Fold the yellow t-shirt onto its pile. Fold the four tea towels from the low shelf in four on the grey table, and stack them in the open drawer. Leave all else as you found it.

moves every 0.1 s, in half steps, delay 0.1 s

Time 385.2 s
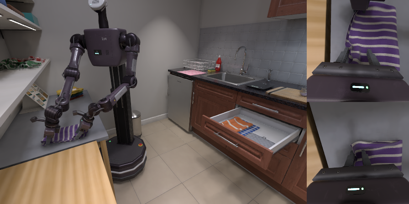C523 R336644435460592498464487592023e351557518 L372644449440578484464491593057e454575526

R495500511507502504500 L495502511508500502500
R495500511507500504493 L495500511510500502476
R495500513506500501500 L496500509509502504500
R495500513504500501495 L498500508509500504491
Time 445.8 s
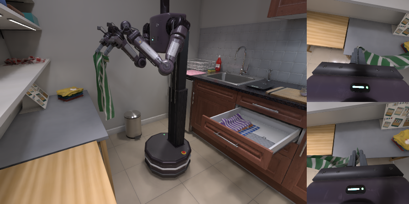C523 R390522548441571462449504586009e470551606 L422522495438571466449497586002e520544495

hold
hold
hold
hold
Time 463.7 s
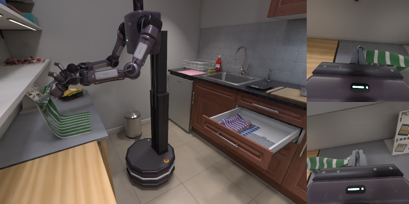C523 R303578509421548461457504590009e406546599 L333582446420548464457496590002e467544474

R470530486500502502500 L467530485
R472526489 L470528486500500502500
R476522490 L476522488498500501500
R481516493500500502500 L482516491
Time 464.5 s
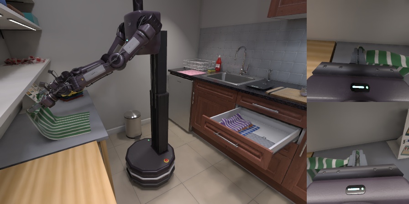C523 R291589504420546461458503591009e401541586 L320593440419546464458497591002e446530480

hold
R504496501
hold
hold
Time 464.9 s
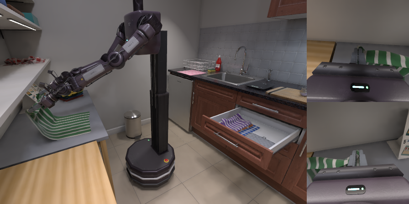C523 R291589504420546461458503591009e400541585 L320593440419545464458497591002e445529480

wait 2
R510500502 L513498505
R515504506500502500500 L519502507500502498500
R521508507500502498500 L523506506
R527512509 L527508507502502499500
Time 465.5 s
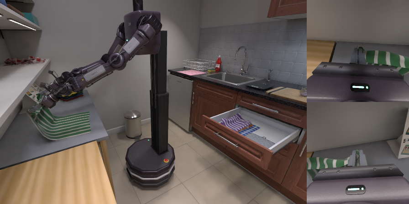C523 R292590505420546462459503591009e401542586 L321594441419546464458497591002e448532479

R532516512501500496500 L534512513503502497500
R537520516 L540516514
R543524517501502496500 L543522517501502496500
R548530521503502495500e517512521 L545526518501502494500
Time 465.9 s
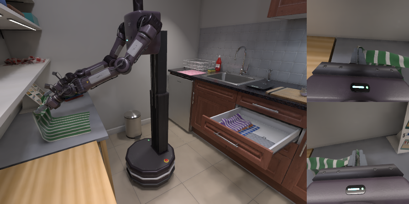C523 R298593507421548462459504591009e405545590 L327597443419548466459496591002e456539478

R550530521503502495500 L547526518503502495500
R548530521501502494500 L547528518503502495500
R548530521501502496500 L546528516501502496500
R549532519503502497500 L545528518501502496500e530514495
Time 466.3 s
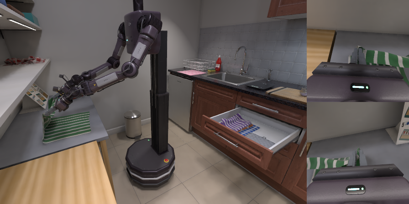C523 R309601512423552464460504592009e411548596 L337604447421552468460497592002e466545478

R549532519503502495500 L545528518503502495500e531512493
R547532520501502494500 L545530520503502495500
R547534520501502494500 L545532520501502494500
R547532520503500495500 L545530520501502494500
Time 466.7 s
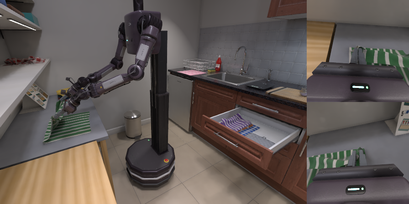C523 R319608516424556466462504592009e417551601 L347611451423556470461496592002e474548477

R547532520503500495500 L545530518501502494500
R547534520501502494500 L543530517503502495500
R547536520501502494500 L543530519503502495500
R547534518501500494500 L543532519501502494500
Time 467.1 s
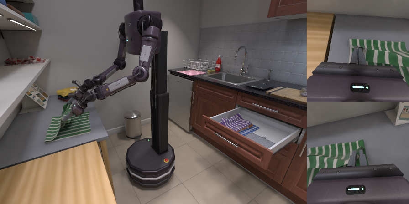C523 R329616521426560468463504593009e423553605 L356618456425560472462496593002e481551478

R545534520503500495500 L543534519501502494500
R544536521503502495500e514502512 L543532519501500494500
R547536520502502492500 L543532519504500493500
R547538520502500492500 L543534519504502493500
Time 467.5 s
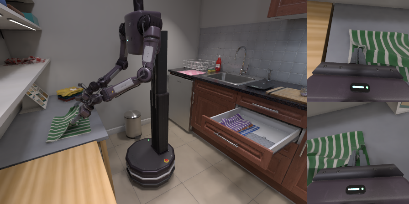C523 R339624525429564470464503593009e427554608 L365625460428564473463497593002e488553479

R545538520501500494500 L543534517501502494500
R543536519501500494500 L541534517501502494500
R539532516503500495500 L535530515501502494500
R533528515503502497500 L533526515
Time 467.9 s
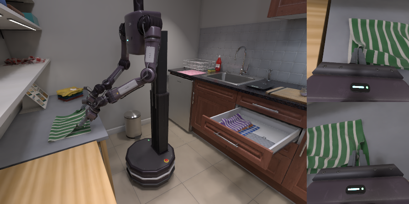C523 R349633530432568471464504593009e432554611 L374633464431568476464497593002e493554481

R530524514501502496500 L528522511503500497500
R524520510501500496500 L522518510503500497500
R516514508 L515512508
R513510505500500498500 L511508507500502498500
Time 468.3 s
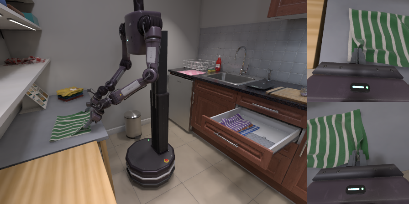C523 R355639532434570472465504594009e435555611 L380639467433570477464496593002e495554482

L507504504
R504500501 L504500501500500500500
hold
hold
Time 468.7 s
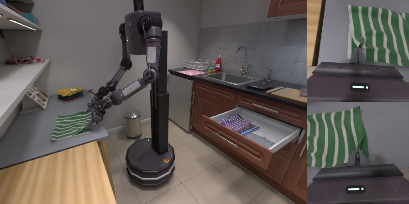C523 R357640533435571473465504594009e435555611 L382640467433571477464496593002e496554482

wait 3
R500498502 L500498502
hold
R500500500
hold
R502498500
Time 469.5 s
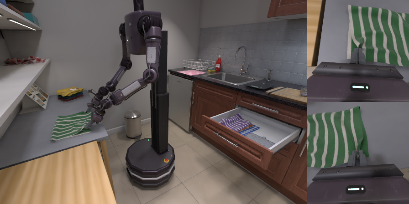C523 R356640533435571473465504594009e435555611 L381640467433571477464496593002e496554482

hold
hold
R498500500 L500500498
R496500499500498500500 L499500496500498500500
R494500499 L499500496
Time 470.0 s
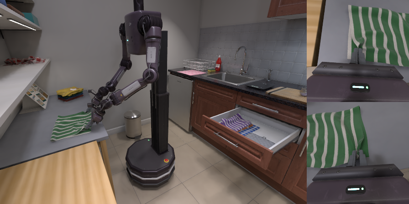C523 R356640533435571473465504593009e435555611 L381640467433571477464496593002e496554482

R493500502500498500510 L499500496500498500510
R495498505500500500507 L501500494e494496492
R496496507500500500513 L504498493500500500521
R498496510 L506496491
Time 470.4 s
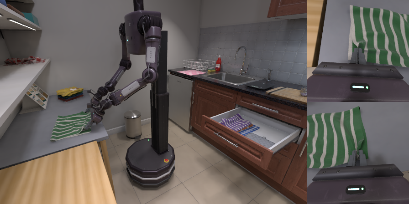C523 R354640533435571472464504593015e434554611 L381641466434571476463496593002e495554482

R499496512500500500514 L506496491500500500532
R499496510 L506496491
R499496510500500500520 L504496491500500500521
R498498510 L504496491
